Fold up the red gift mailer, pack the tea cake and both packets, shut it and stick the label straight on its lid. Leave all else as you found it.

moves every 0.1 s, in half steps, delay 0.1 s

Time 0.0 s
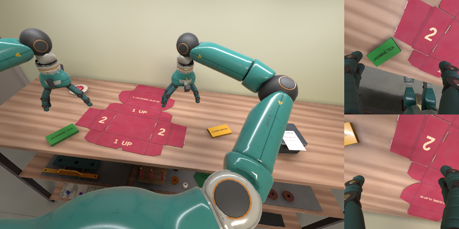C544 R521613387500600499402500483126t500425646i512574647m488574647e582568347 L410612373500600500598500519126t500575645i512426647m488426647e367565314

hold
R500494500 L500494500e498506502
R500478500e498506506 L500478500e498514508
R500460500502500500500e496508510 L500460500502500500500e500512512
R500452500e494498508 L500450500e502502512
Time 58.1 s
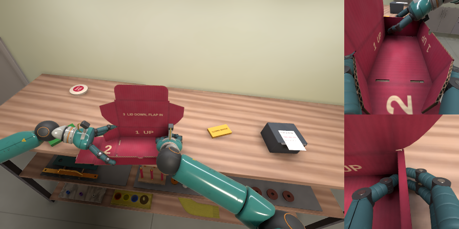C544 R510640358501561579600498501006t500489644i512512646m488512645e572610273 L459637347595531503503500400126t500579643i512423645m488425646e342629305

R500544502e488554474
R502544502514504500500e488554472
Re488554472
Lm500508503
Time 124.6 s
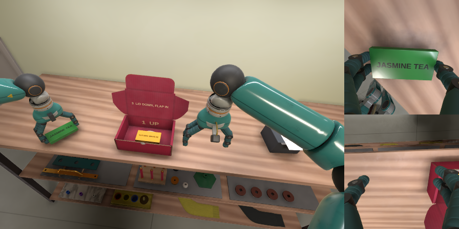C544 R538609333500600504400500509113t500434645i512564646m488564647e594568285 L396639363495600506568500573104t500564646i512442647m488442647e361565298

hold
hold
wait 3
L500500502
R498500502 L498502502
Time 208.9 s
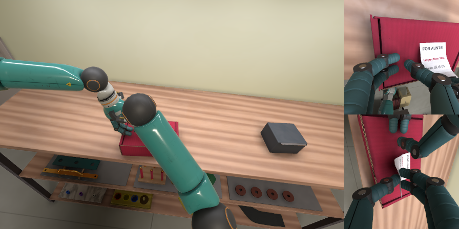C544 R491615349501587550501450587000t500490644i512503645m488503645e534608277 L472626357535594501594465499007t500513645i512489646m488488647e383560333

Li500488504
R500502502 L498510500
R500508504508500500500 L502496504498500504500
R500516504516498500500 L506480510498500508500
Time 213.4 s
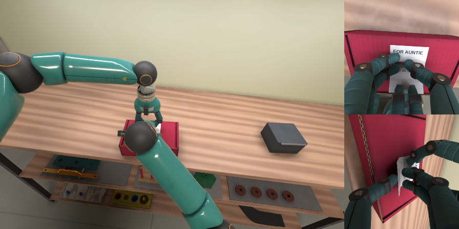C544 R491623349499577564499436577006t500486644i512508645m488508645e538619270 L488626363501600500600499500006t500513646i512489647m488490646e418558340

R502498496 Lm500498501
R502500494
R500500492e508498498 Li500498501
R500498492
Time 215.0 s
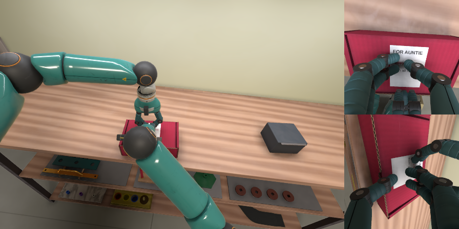C544 R492623344499577564499436577013t500485645i512514646m488514646e541620269 L488626363501600501600499500006t500513645i512489646m488489646e418558340

R540476458498488500500 L498510472
R550478468498484500500 L498510468i500497502
R558478480498482500500t500495500i500504500m500505500e562488476 L498510468
R564480490498480500500t500487500i500513500m500513500e566482474 L500510468
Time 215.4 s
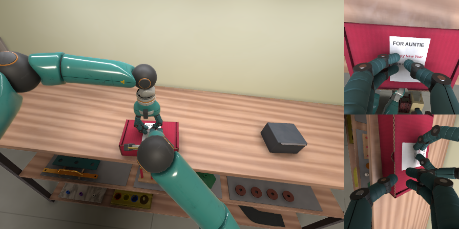C544 R500618334494577564492436577013t500485645i512515646m488515646e549622264 L488626358501600501600499500007t500512645i512489646m488488647e417558339

R566482496498480500500t500479500i500520500m500521500 L504510470
R566486504498480500500t500475500i500525500m500525500 L512508478i500496502
R566488510498480500500t500473500i500527500m500527500 L520508486
R566490514498480500500i500520500 L524508500
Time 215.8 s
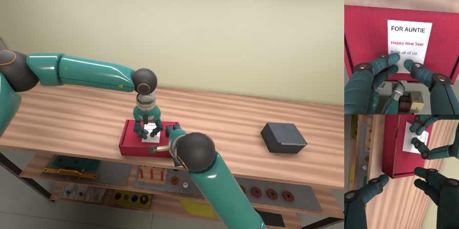C544 R513614333485578561481437575051t500465646i512533647m488533646e562618259 L489626353500600501600500500008t500513645i512489647m488487647e417557339

R568492516498482500500 L522510512m500501500
R568494520498484500500 L514510522m500502500
R564494520498486498500m500502500 L506510528498500500500i500502500m500502499
R552494516 L502510534i500502500
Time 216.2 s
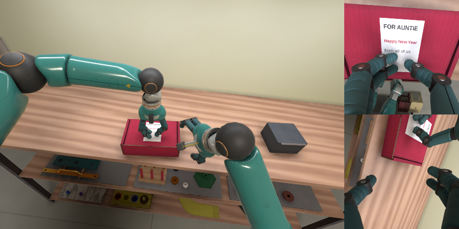C544 R527612336476578557471438573088t500446646i512552647m488552646e569615254 L493626355500600501600500500010t500513646i512485647m488487647e421558339

R536496510500498500500 L500510534
R518498506 L500508534t500499500
L498508534
R502500502500500500500 L498504528
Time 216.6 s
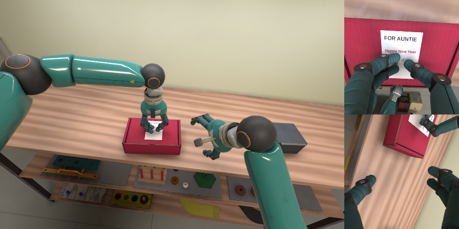C544 R536610339474579556468438572089t500446646i512553647m488553647e572613253 L494626361500600500600500500006t500512645i512490646m488489646e423559340

L498496522t500501500
R500502500 L492470510i500497502e494482496
L480442498e478468494
L454438480502500498500i500500499e442460492
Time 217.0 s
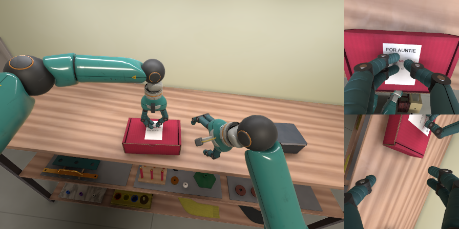C544 R536611339474579556468438572089t500446646i512553647m488553647e572613253 L493624366500600500600500500007t500512645i512488647m488489646e424558339

L428454466504500496500t500504500i500497499m500496500
L408472457506502492500t500513500i500488499m500487500
L400482453506502488500t500520500i500480500m500480500
L398488451508502488500t500525500i500475500m500475500
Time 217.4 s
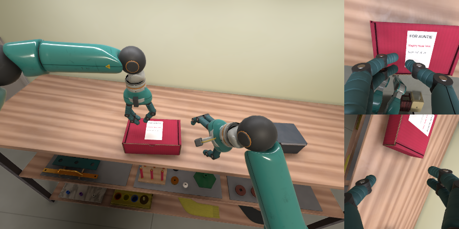C544 R536611339474579556468438572089t500446646i512553647m488553647e572613253 L479613359504600504600496500015t500517645i512484647m488485646e406552337

L398490449508502488500t500527500i500473500m500473500
L400490449508502488500t500523500i500477500m500476500
L408492455508502490500
L430494466506500492500
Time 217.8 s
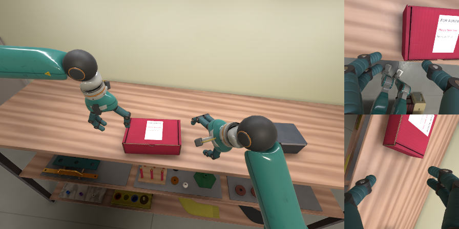C544 R536610339474579556468438572089t500446646i512553647m488553647e572613253 L458611348514599510599487498076t500548646i512455647m488455647e377552327

L456496478502500494500
L480500490m500499500
hold
L500500502500500502500
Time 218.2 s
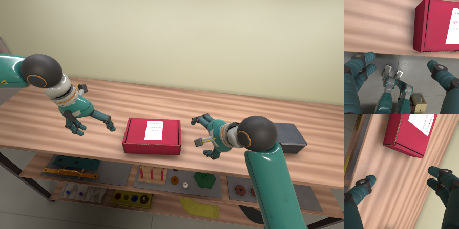C544 R536610339474579556468438572089t500446646i512553647m488553647e572613253 L447610343518597514598482497089t500554646i512448647m488447647e364554318

hold
hold
L502500500
hold
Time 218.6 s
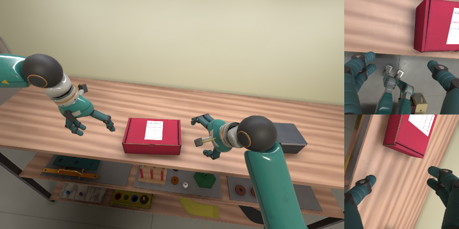C544 R536611339474579556468438572089t500446646i512553647m488553647e572613253 L447610343517598514598483497090t500554646i512448647m488447647e364554319

hold
hold
hold
hold
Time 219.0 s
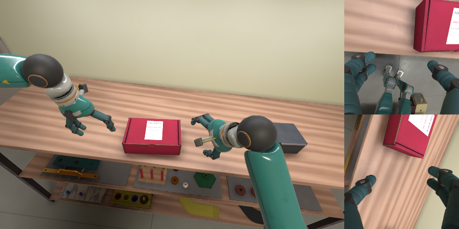C544 R536611339474579556468438572089t500446646i512553647m488553647e572613253 L447610343517598514598483497090t500554646i512448647m488447647e365554319

hold
hold
hold
hold
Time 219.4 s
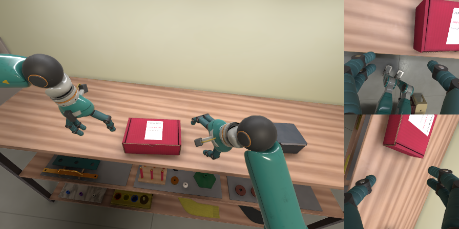C544 R536611339474579556468438572089t500446646i512553647m488553647e572613253 L447610343517598514598483497090t500554646i512448647m488447647e365554319

done
